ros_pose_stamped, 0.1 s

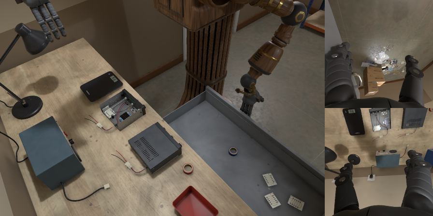R 689 20 728, 0 0 -100, 0 100 0, 126, tips 0 -75 145, 23 74 147, 0 74 147, -23 74 147. L -72 437 70, -25 18 -95, -97 -6 24, 126, tips 0 76 145, 23 -74 147, 0 -74 147, -23 -74 147. Camera 795 880 1147, -34 -55 -76, -80 59 -8
right_pose: {position: {x: 0.6889, y: 0.0195, z: 0.7281}, orientation: {x: 0.000, y: -1.000, z: 0.000, w: 0.000}}
right_gripper: {position: 0.1261}
right_thumb: {thumb_x: 0.0000, thumb_y: -0.0753, thumb_z: 0.1451}
right_index: {index_x: 0.0230, index_y: 0.0736, index_z: 0.1467}
right_middle: {middle_x: 0.0000, middle_y: 0.0736, middle_z: 0.1467}
right_ring: {ring_x: -0.0230, ring_y: 0.0736, ring_z: 0.1467}
left_pose: {position: {x: -0.0718, y: 0.4369, z: 0.0697}, orientation: {x: 0.712, y: -0.685, z: -0.154, w: 0.022}}
left_gripper: {position: 0.1261}
left_thumb: {thumb_x: 0.0000, thumb_y: 0.0755, thumb_z: 0.1447}
left_index: {index_x: 0.0230, index_y: -0.0740, index_z: 0.1467}
left_middle: {middle_x: 0.0000, middle_y: -0.0737, middle_z: 0.1470}
left_ring: {ring_x: -0.0230, ring_y: -0.0736, ring_z: 0.1471}

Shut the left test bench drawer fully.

right_pose: {position: {x: 0.6891, y: 0.0198, z: 0.7280}, orientation: {x: 0.000, y: -1.000, z: 0.000, w: 0.000}}
left_pose: {position: {x: -0.0535, y: 0.4376, z: 0.0663}, orientation: {x: 0.711, y: -0.689, z: -0.140, w: 0.015}}
left_thumb: {thumb_x: 0.0000, thumb_y: 0.0761, thumb_z: 0.1452}
left_index: {index_x: 0.0230, index_y: -0.0736, index_z: 0.1467}
left_ring: {ring_x: -0.0230, ring_y: -0.0735, ring_z: 0.1472}
